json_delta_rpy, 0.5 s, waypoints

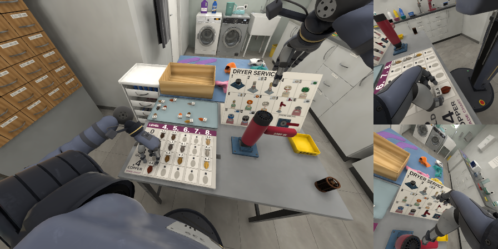R 622 -47 341, 0 0 -100, 100 0 0, 96, tips 15 -12 123, 21 106 124, 4 106 125, -13 107 122, -28 104 102. L 255 282 40, -39 -13 -91, -31 95 0, 21, tips 15 -22 124, 15 -71 126, 7 -43 70, -10 -41 61, -22 -40 55. Base. Head 27 49. Camera 119 36 549, 58 30 -75, 46 -89 0

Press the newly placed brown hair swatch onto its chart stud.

{"left": {"position": {"x": 5.5, "y": -20.2, "z": 5.8}, "rotation": {"roll": 0.2, "pitch": -11.2, "yaw": 0.7}, "thumb": {"thumb_x": 0.0, "thumb_y": -1.3, "thumb_z": 0.0}, "index": {"index_x": 0.0, "index_y": 0.5, "index_z": 0.1}, "middle": {"middle_x": -0.3, "middle_y": -0.1, "middle_z": 3.2}, "ring": {"ring_x": 0.0, "ring_y": -0.2, "ring_z": 2.8}, "little": {"little_x": 0.2, "little_y": -0.2, "little_z": 1.4}}, "base": {"forward": -0.1, "left": 0.0, "turn_left": 0.0}, "head": {"pan": 0.0, "tilt": -0.1}}
